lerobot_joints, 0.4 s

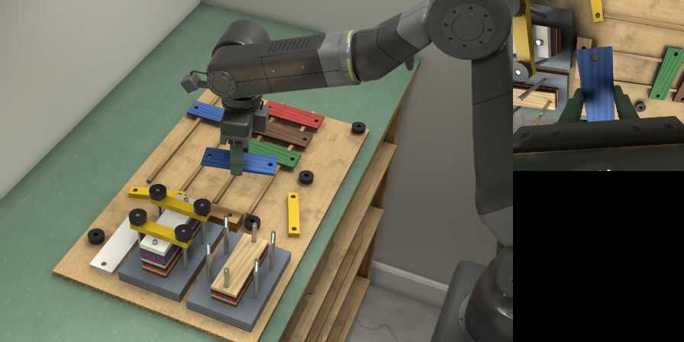R joints -7 31 79 0 70 -7, 570 -4 141, 1 0 -100, 24 -97 0, 44. Torso joints 412. Base. Camera 153 911 1008, 29 -69 -66, -91 -41 3
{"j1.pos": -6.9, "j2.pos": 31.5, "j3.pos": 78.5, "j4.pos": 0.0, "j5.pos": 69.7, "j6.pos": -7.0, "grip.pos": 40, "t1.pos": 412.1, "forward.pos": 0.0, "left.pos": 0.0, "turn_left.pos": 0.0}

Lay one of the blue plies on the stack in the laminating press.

{"j1.pos": -19.2, "j2.pos": 26.1, "j3.pos": 83.5, "j4.pos": 0.0, "j5.pos": 70.4, "j6.pos": -41.6, "grip.pos": 30, "t1.pos": 412.1, "forward.pos": 0.2, "left.pos": -0.1, "turn_left.pos": 0.0}
